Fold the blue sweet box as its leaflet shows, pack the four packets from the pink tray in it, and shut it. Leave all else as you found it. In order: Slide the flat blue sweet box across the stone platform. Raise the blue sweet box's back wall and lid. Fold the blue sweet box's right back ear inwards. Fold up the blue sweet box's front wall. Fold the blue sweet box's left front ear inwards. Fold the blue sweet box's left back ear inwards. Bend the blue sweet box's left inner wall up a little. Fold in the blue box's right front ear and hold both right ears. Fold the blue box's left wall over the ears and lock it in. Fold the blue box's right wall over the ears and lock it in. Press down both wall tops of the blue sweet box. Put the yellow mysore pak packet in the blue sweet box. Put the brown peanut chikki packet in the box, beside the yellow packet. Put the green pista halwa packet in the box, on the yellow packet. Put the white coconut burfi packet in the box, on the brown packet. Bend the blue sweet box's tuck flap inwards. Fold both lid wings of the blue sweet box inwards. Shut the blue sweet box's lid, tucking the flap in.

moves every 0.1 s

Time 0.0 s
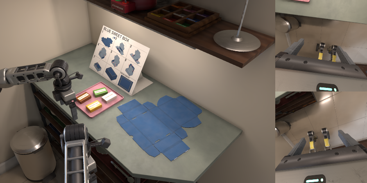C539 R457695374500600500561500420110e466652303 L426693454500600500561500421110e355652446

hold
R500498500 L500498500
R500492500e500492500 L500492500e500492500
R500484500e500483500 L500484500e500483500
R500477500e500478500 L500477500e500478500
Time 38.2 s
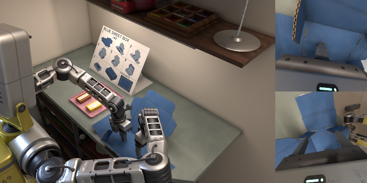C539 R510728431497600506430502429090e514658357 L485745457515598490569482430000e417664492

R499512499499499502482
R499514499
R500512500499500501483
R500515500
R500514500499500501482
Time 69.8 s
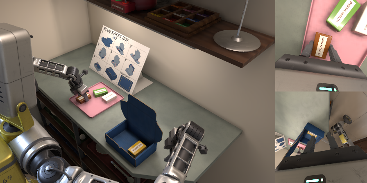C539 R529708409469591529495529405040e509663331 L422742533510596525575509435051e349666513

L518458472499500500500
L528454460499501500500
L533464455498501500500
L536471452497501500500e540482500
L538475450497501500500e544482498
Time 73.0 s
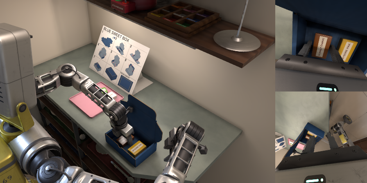C539 R529708409469591529495529405040e509663331 L486744456513598512571500429061e421669487

hold
hold
hold
L497472495500499499500
L494446491499496496500
L489440491497487490500
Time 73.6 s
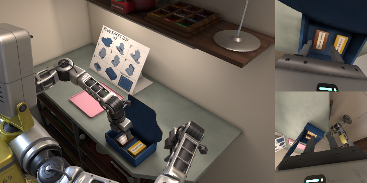C539 R529708409469591529495529405040e509663331 L484729454517598512574496432061e419662489

L483453495494477486500
L481471506491470486500e471480522
L480486517489466487500e469492524
L479496527488464490500e465499526
L479500533487464492500e464506525
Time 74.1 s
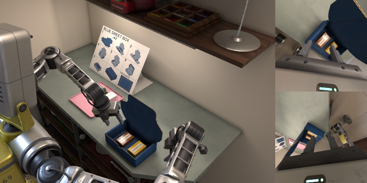C539 R529708409469591529495529405040e509663331 L474718461533594510594469486061e404654501

L480501538487464493500e461508524
L480501541487463494500e459509522
L479502545486463495500e458508518
L479502547486464496500e458509515
L479501549486464497500
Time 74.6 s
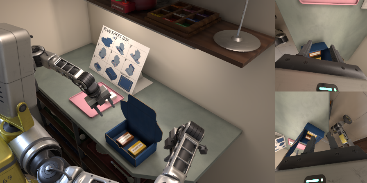C539 R529708409469591529495529405040e509663331 L463719484536593510576465555061e382659511

L479501550487463498500
L479501553487463498500
L480501554487463499500
L480501556488463499500
L480501557489463500500
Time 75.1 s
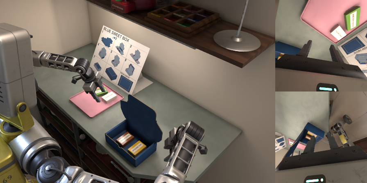C539 R529708409469591529495529405040e509663331 L451719513531594511521482596061e364663514

L480501559489463500500e485502500
L480502559489463500500e491501500
L481506560490464500500e497501500
L484510556492467501500
L491508536496479501500
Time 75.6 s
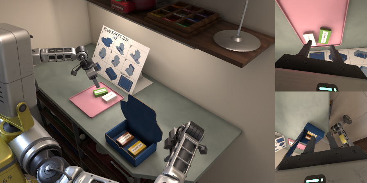C539 R529708409469591529495529405040e509663331 L442722543524597511459500591061e360665514

L498503513
hold
hold
hold
L503515503500500500500
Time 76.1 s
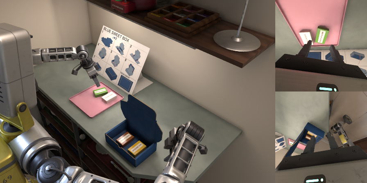C539 R529708409469591529495529405040e509663331 L442723545523597512457500590061e361665514

L505530506
L506539506
L507537505
L506532503
L505524502
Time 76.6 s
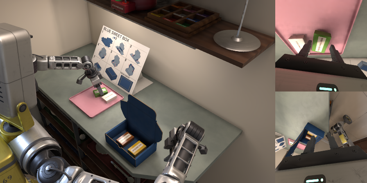C539 R529708409469591529495529405040e509663331 L445741547523597511457500590061e366672515

L503513501
L501504500500500500496
L500500500
L500500500500500500496
hold
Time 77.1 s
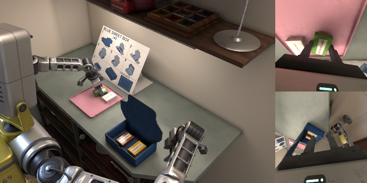C539 R529708409469591529495529405040e509663331 L445744547523597511457500590054e368674514

L500500500500500500496
hold
L500500500500500500496
hold
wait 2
L497478487500502494500
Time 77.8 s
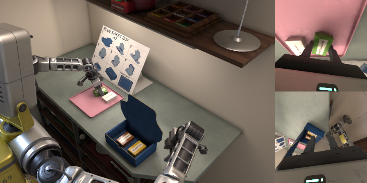C539 R529708409469591529495529405040e509663331 L445744547523597511457500590050e368674514

L496459472500504489500
L498459456500505485500
L503474444500505484500
L509484439500504484500
L514488438501502486500e488499497
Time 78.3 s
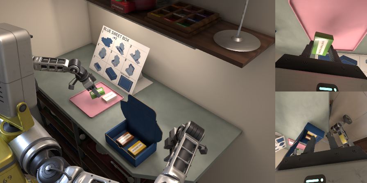C539 R529708409469591529495529405040e509663331 L446728524547588510465509593050e349671513

L518491438501500490500e504499502
L521492438500499493500e517499504
L524492440499497495500e532500505
L526493442500495497500e545500504
Re500499500 L528493443500494498500
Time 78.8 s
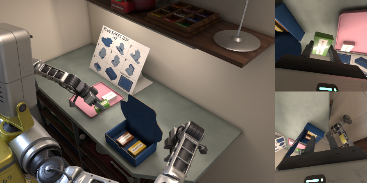C539 R529708409470591529495529404040e509663331 L458724492557581513463512592050e361670515

L530492445499494500500
L532492446499493502500
L533493448499491504500
L535493449500490505500
L536494450500490506500e571492460
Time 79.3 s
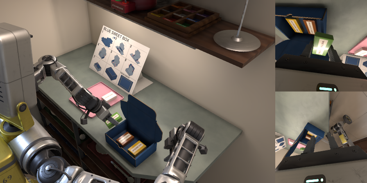C539 R529708409470591529495529404040e509663331 L475720464551583520449511585050e398669506

L538495451500489507500e566491452
L539498453500488507500
L540508458501488508500
L538516466501489508500
L524513481500494505500
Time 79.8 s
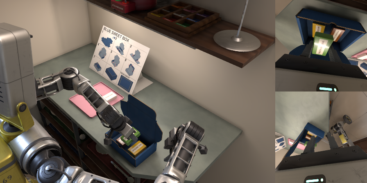C539 R529708409470591529495529404040e509663331 L495722441533589531431501572050e428669477

L508505494
hold
hold
hold
hold
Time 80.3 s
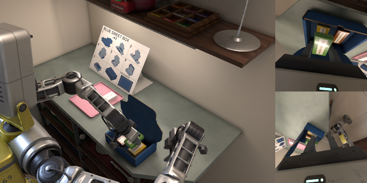C539 R529708409469591529495529405040e509663331 L498723440532590531430500571050e430670474

L502517504
L505533507
L506536507
L505528505
L502516502
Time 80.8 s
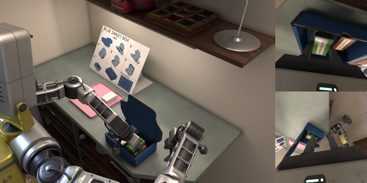C539 R529708409469591529495529405040e509663331 L500737443531590531430500571050e430676474

L501506501500500500511
hold
L500501500
hold
hold
hold
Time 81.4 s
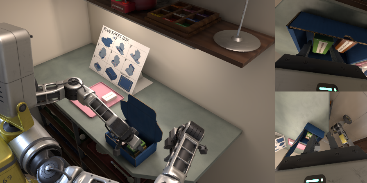C539 R529708409469591529495529405040e509663331 L500738443531590531430500571061e430677474

L491473500501501500500
L481449502502503500509
L469449517503505501500
L462466535503507502500
L460485550503508502500
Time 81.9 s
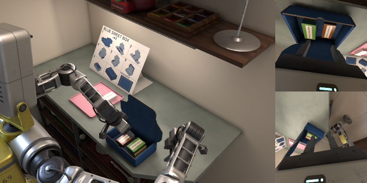C539 R529708409469591529495529405040e509663331 L486719452533589531436497577070e422667486

L461499557503507502500
L465508560502505502500
L468511561501504502500
L470511562500503502500e447502530
L472510563499501502500e447501524
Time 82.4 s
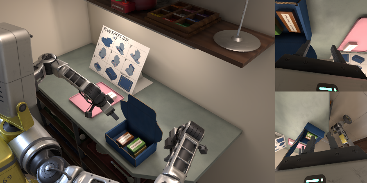C539 R529708409469591529495529405040e509663331 L469723484533589531443493582070e395667508

L475507564498499502500e448503519
L477504565497498502500e454504513
L479500566496496502500e459501509
L482497566495494502500e468500505
L487496565494492502500e481499502
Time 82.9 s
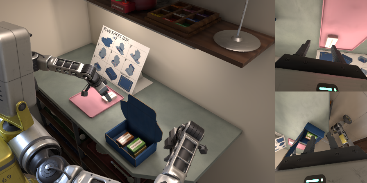C539 R529709409469591529495529404040e509662331 L457724519528593526438497578070e372668514

L492495561494491502500
L496496538496494501500
L499497513
L500500501
hold
hold
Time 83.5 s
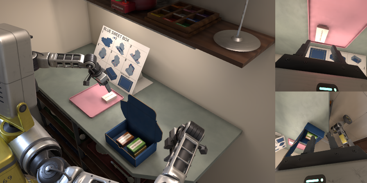C539 R529708409469591529495529405040e509663331 L456723532525594523432500574070e370668514

L500500499
hold
hold
L502515503500499500500
L505531506
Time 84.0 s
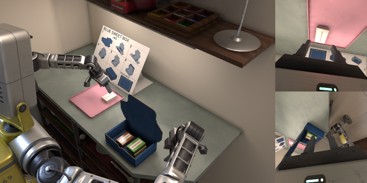C539 R529708409470591529495529405040e509663331 L456727533525594523432500573070e370669514

L506539507500499500500
L506536506
L506530505
L505524505
L503513503
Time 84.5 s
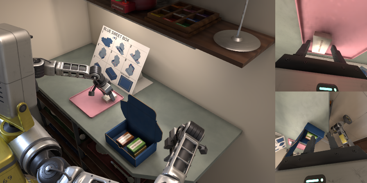C539 R529708409469591529495529405040e509663331 L459743536525594523431500573070e375677513

L500505501500500500496
hold
L500500499500500500496
hold
L500499500500500500496
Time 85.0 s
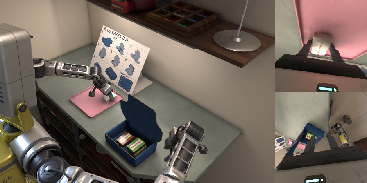C539 R529708409469591529495529405040e509663331 L459744536525594523431500573058e376677513

hold
L500500500500500500496
hold
L500500500500500500496
hold
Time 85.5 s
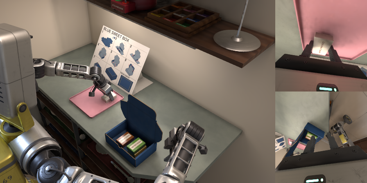C539 R529708409469591529495529405040e509663331 L459744536525594523431500573050e376677513

L500500500500500500496
hold
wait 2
L496486479497503496500
L492474457494507491500
L492471444494508489500e469491503
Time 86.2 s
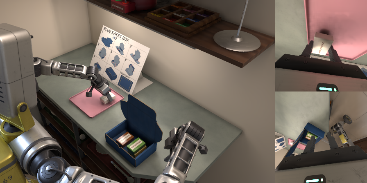C539 R529708409469591529495529405040e509663331 L458738527532593518435507576050e369676514

L496479439494507490500e478494501
L501484437495506491500e491497500
L505487436496505493500e502500500
L510488437498503495500e515500500
L514488438500501497500e531499498
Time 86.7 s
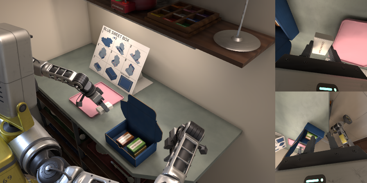C539 R529708409469591529495529405040e509663331 L459730495546588508445521581050e366674514

L519489440501499499500e545497495
L524489442503497501500e559495489
L529490445505495504500e572491479
L533491449507493506500
L538495455509490508500
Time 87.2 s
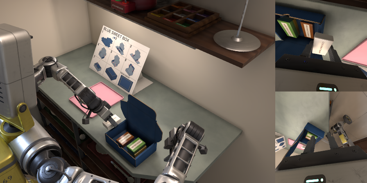C539 R529708409470591529495529404040e509663331 L472724465541589518439513578050e398671506

L539497462510489508500
L525499476507493505500
L509499490
L500500500500500500500
hold
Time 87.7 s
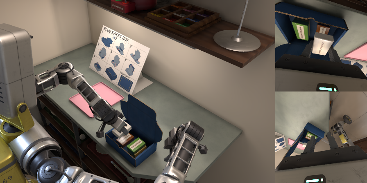C539 R529708409470591529495529404040e509663331 L483723455532590531430500571050e418669491

L500500500
hold
L500501500
L501511502
L503522505
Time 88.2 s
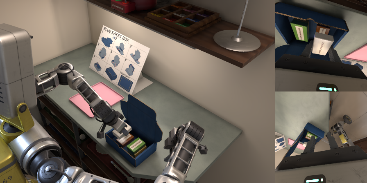C539 R529708409469591529495529405040e509663331 L483727455531590531430500572050e418670491

L504526506
L504525505
L504521504
L503516503
L502509501
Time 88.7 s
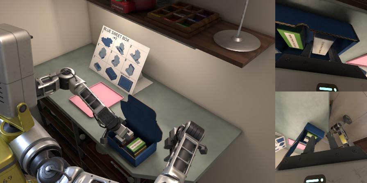C539 R529708409469591529495529405040e509663331 L486738458532590531430500572050e418676491

L500503500500499500511
hold
hold
L500500500
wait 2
R497484521497509497503e503488511 L495472497501504502500
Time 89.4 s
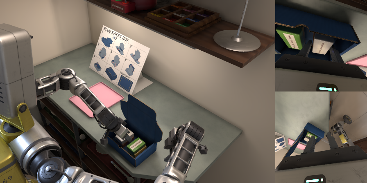C539 R529708409470591529494529404040e509663331 L485738457531590531430500571061e418677491

R494468542495519494500e507478526 L491443494502508504475
R491457552496522493500e507473533 L488429498502517506500
R493457549497522493500 L489434503503525509500
R494456548498522493500 L491442510502532510500
R493457549499522493500 L493451516501537509500
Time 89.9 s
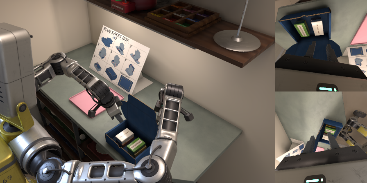C539 R525686435494595530461526412043e511650348 L480704459530593522466489593036e412658495

R492460551500523493500 L495462522499540506500
R492467552501524493500e489470546 L496471524497540503500
R493491548503522494500e490480540 L497479527494540499500
R494513541503518495500e493492532 L498485531492539495500
R497517524502511497500 L499493533489537490500
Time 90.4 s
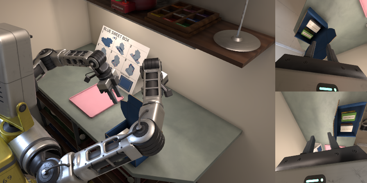C539 R521679460516594531434533432043e507638370 L478691473536593489536498593036e397659506

L499500535487535486500
R500501500 L499512535485530482500
L499522533484524481500
L499519522489514487500
L500507508
